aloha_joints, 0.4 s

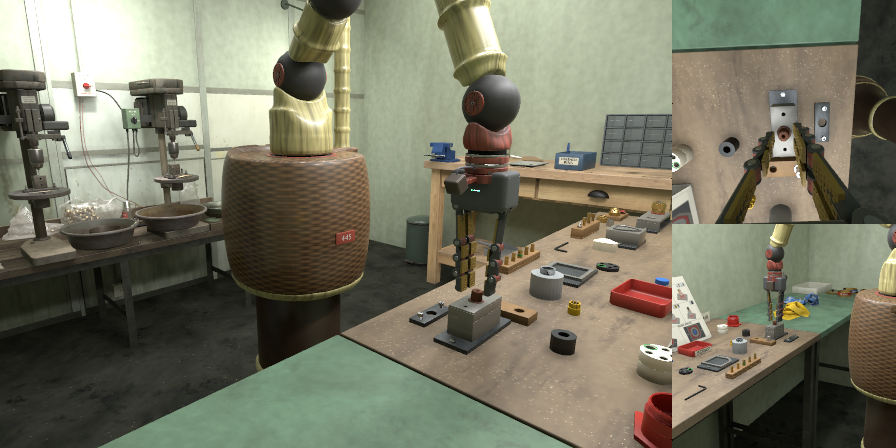R joints 6 44 3 108 0 24 -100, 593 -60 915, 0 0 -100, -100 -6 0, 30. Torso joints 341. Base. Camera 963 -682 1174, -74 63 -23, 65 76 -1
[0.108, 0.770, 0.060, 1.878, -0.002, 0.427, -1.739, 0.23, 0.341, 0.000, 0.000, 0.000]

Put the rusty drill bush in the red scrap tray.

[0.108, 0.790, 0.071, 1.870, -0.001, 0.399, -1.740, 0.23, 0.341, 0.000, 0.000, 0.000]
